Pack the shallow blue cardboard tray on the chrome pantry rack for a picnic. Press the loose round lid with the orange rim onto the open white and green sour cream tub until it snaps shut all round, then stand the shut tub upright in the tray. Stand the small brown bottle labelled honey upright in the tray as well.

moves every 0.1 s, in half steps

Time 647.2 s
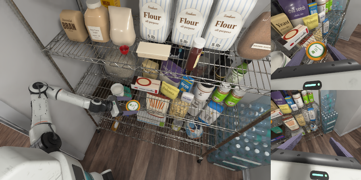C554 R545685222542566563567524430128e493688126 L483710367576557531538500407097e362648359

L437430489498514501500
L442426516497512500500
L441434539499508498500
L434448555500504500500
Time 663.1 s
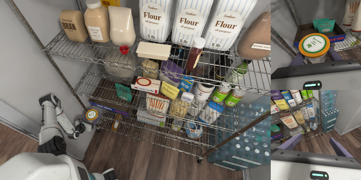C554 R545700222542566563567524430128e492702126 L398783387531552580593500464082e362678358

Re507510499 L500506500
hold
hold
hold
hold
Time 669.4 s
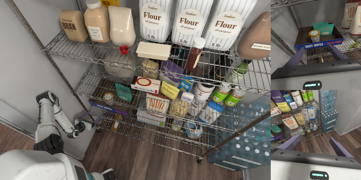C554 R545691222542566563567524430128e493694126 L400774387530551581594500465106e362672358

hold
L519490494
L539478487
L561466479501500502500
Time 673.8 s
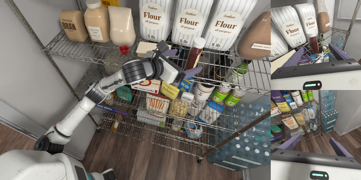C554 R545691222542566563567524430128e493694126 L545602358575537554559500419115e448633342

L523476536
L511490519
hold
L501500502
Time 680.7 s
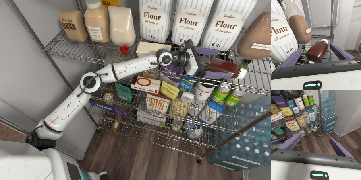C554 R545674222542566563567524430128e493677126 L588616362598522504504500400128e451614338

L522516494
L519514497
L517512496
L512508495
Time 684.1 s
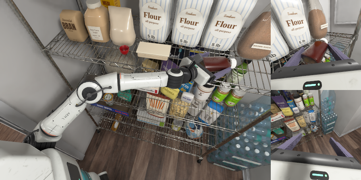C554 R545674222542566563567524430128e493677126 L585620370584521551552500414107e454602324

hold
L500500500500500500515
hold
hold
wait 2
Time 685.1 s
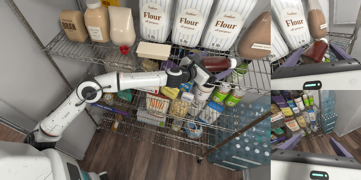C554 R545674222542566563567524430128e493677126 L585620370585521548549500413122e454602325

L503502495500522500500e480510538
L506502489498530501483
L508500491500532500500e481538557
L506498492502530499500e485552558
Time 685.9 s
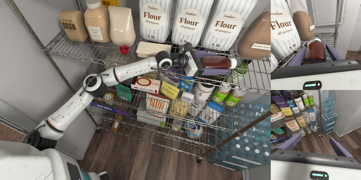C554 R545674222542566563567524430128e493677126 L587620367597522508509500400090e450621342

L502498493502520499500
L502498493502512499500
L502500496502506499500
hold
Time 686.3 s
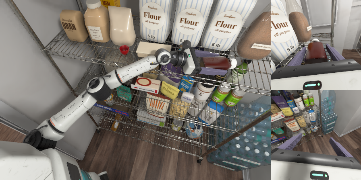C554 R545674222542566563567524430128e493677126 L587620366598522500500500400090e453625341

hold
L500498500
hold
L500498500500500500494
hold
L500500500
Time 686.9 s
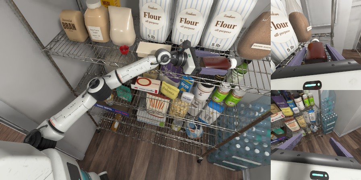C554 R545674222542566563567524430128e493677126 L587620366598521500500500400090e453625340

hold
L500500500500498500494
hold
L500500500500500500494
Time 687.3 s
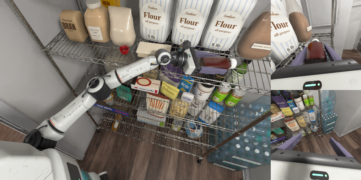C554 R545674222542566563567524430128e493677126 L587620366598521501501500400078e453625341

hold
L500502500500500500494
L500500500
hold
hold
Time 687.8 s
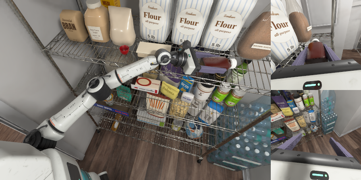C554 R545674222542566563567524430128e493677126 L587620366598521501501500400071e453625341

L496496498500500500494
L489484494
L480470489
L475464487
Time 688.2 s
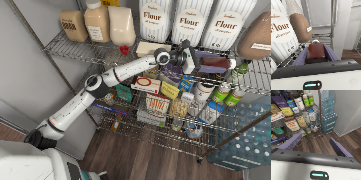C554 R545675222542566563567524430128e493677126 L585617365598521501501500400070e450623344

L477470488
L488484495
L496494498
hold
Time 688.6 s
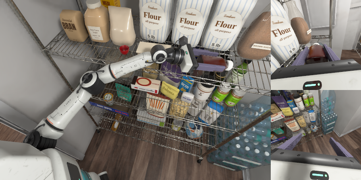C554 R545674222542566563567524430128e493677126 L582613363598521501501500400070e446621346

hold
L497500505500494500500
L494500511500486500500
L490502516500478503500
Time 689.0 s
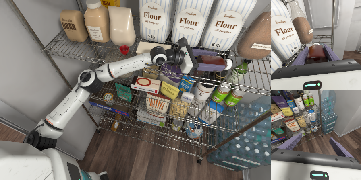C554 R545674222542566563567524430128e493677126 L582614365597521508508500400070e445619347

L487504522500472503500
L484506524500468503500
L483508523498468501500e491458484
L484506524498470501500e495476486
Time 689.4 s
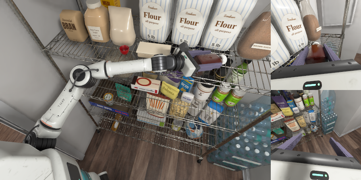C554 R545674222542566563567524430128e493677126 L578615370593521530531501405070e441608344

L484508524498472501500
L486508517498478501500
L491512511500486500500
L497518505
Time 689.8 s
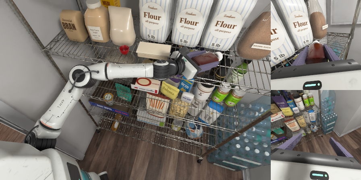C554 R545674222542566563567524430128e493677126 L576617373588521543544501410070e442606342

L500522503500498500518
L500514500
hold
hold
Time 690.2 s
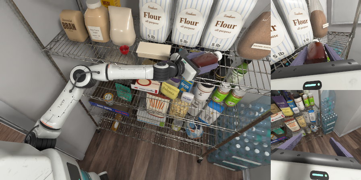C554 R545674222542566563567524430128e493677126 L576620373588521543544500410087e442607342

hold
hold
hold
L507500505497498505500
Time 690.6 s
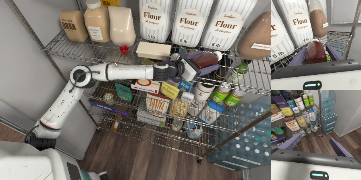C554 R545674222542566563567524430128e493677126 L576620373588521543544501410088e442607343

L516500510495498510500
L525500510493500514500
L529498512492500518500
L528498510495500515500
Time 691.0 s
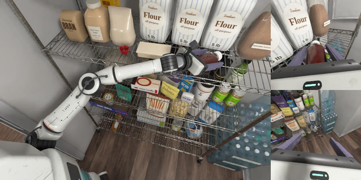C554 R545674222542566563567524430128e493677126 L582619376584534542545500411088e451610335

L518504505496502511500
L507504505497500505500
hold
L501498502500500500500
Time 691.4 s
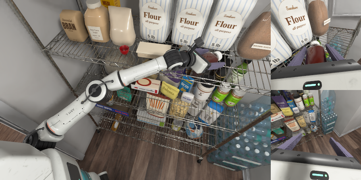C554 R545674222542566563567524430128e493677126 L583620377583538541544500410088e458614329

hold
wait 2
L500500500500500500497
hold
L500500500
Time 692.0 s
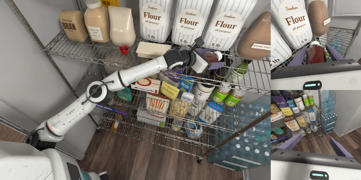C554 R545674222542566563567524430128e493677126 L584620377583538541544500410088e458614328

hold
L498500501500500500497
L500500500500500500497
L500498500500500500497
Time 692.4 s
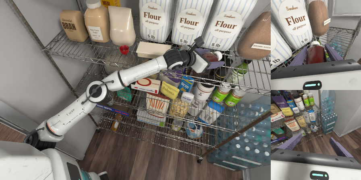C554 R545674222542566563567524430128e493677126 L584620377583538541544500410082e458614328

L500500500500500500497
L500500500500500500497
L500500500500500500497
L500500500500500500497
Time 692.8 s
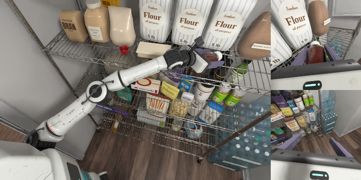C554 R545674222542566563567524430128e493677126 L584620377583538541544500410076e458614328

L500500500500500500497
L500500500500500500497
L502500499500500500497
hold
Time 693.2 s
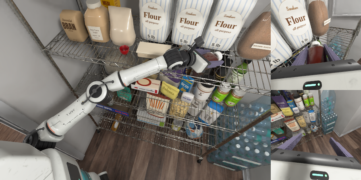C554 R545674222542566563567524430128e493677126 L583620377583538541544500410071e458614328

L502500499500500500497
hold
L500500500500500500497
L500500500500500500497
L500500500500500500497
L500500500500500500497
hold
L500500500500500500497
hold
L499490498
L496476498
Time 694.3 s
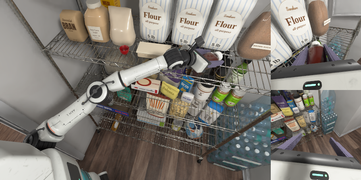C554 R545674222542566563567524430128e493677126 L584619377583539541544500410070e459614328

L495464497502500499500
L492464497
L493464495
L495466497500500497500
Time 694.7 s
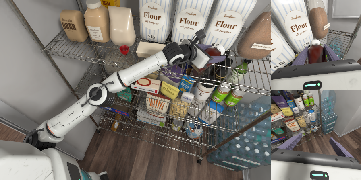C554 R545674222542566563567524430128e493677126 L582612376583538541544500410070e460613324

L489470494500500497497
L481474493
L478478493
L478486490
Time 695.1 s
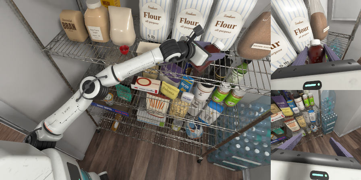C554 R545674222542566563567524430128e493677126 L579607375583537541544500410070e455608329

L486492493
hold
L499500498
L500500497500500500497
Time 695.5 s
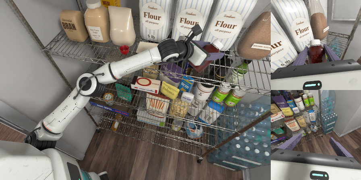C554 R545674222542566563567524430128e493677126 L577606374583537541544500410070e452606331

hold
hold
L489494494
L480488489
L472482490502500499500
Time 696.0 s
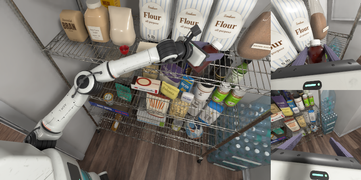C554 R545674222542566563567524430128e493677126 L576605373583537541544500410070e449604333

L474484488e465474515
L474490488
L474492488
L474496488
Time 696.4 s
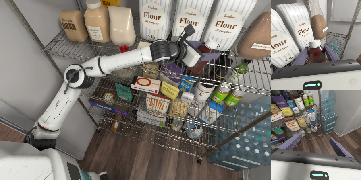C554 R545674222542566563567524430128e493677126 L570603370584536541544500410070e441599336

L474498488
L473500487
L473502487
L475504487
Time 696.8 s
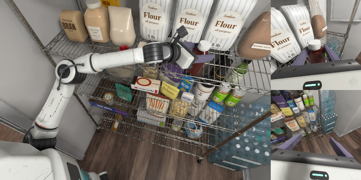C554 R545674222542566563567524430128e493677126 L564602367584536541544500410070e434596339

L480506489
L489506494
hold
hold
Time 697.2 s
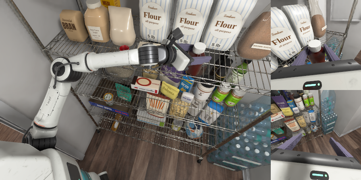C554 R545674222542566563567524430128e493677126 L561603366584536541544500410070e431594341

hold
L500506500500500500516
hold
hold
hold
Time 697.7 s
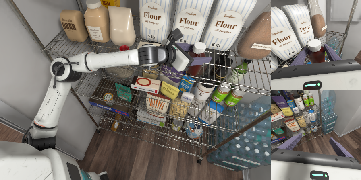C554 R545674222542566563567524430128e493677126 L561603366584536541544500410086e431595341

hold
hold
L502500499
L503506500
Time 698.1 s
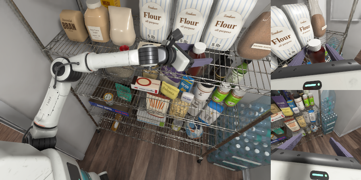C554 R545674222542566563567524430128e493677126 L561603366584536541544500410086e431595341

L504512502
L504514502
L503512503
L501508502
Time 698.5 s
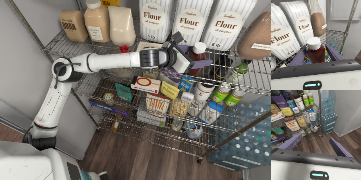C554 R545674222542566563567524430128e493677126 L562606366584536541544500410086e431595341

hold
hold
hold
L500500500500500500495
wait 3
